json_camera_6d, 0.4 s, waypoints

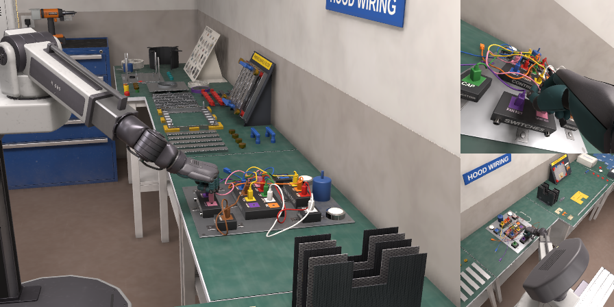R -51 114 1606, 24 84 49, 97 -23 -9, 0, tips 36 65 102, 19 32 74, 5 29 74, -8 27 69, -19 29 65. Base. Camera 678, 0 -95 -33
{"arm": {"position": [-0.051, 0.114, 1.606], "rotation": [-0.038, -0.501, 0.865, 0.970, -0.228, -0.089], "gripper": 0.000, "thumb": [0.036, 0.065, 0.102], "index": [0.019, 0.032, 0.074], "middle": [0.005, 0.029, 0.074], "ring": [-0.008, 0.027, 0.069], "little": [-0.019, 0.029, 0.065]}, "base": [0.000, 0.000, 0.000]}

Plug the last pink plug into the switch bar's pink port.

{"arm": {"position": [-0.051, 0.126, 1.611], "rotation": [-0.038, -0.500, 0.865, 0.970, -0.226, -0.088], "gripper": 0.000, "thumb": [0.035, 0.065, 0.102], "index": [0.019, 0.031, 0.073], "middle": [0.005, 0.029, 0.075], "ring": [-0.008, 0.026, 0.068], "little": [-0.018, 0.029, 0.064]}, "base": [0.000, 0.000, 0.000]}
